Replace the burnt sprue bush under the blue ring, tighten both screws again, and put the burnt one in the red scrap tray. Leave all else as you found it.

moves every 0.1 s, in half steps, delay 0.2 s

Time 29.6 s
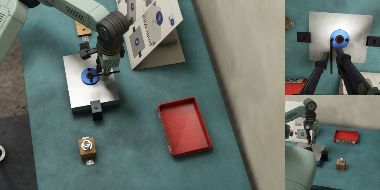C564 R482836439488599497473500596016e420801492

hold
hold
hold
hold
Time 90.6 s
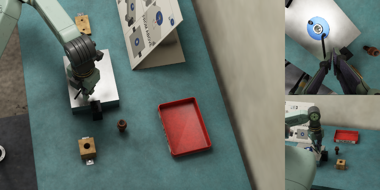C564 R470836422501600501582500443008e416793490

R454490519516500489500
R468498514510500493500
R489502506
hold
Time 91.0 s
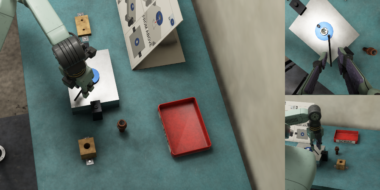C564 R464831424509599512582500443028e409788491

hold
R503514497500492500500e509506500
R506528496500486500494e520514500
R503530497502490501500e516516503
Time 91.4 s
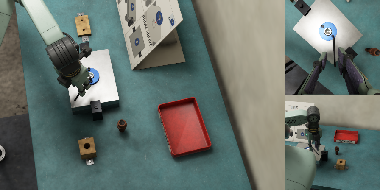C564 R464832424509599513584500445028e410789491

R501520498
R500510500
hold
hold
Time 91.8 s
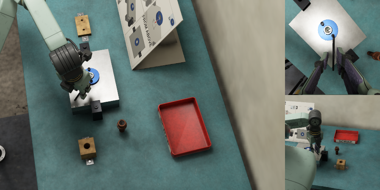C564 R464837424508599514586500449022e412791491

R500500500498500499478
hold
R500500500500500500500
hold
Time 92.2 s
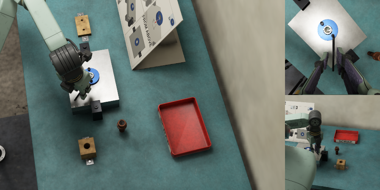C564 R464837424508599513586500449018e412791491

hold
hold
hold
hold
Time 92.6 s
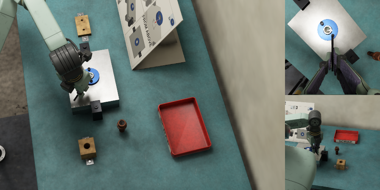C564 R464837424508599514586500449004e412791491

R502496501493500506500
R501494503485502509500
R496492509482516512500
R490494513484534511500
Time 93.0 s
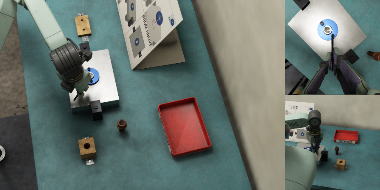C564 R465836424505600508586500449004e412793492

R483496519490558509500e494546524
R480500526496578505500e479526519
R479502532499590502500e464508517
R484502537502590501500e459500515
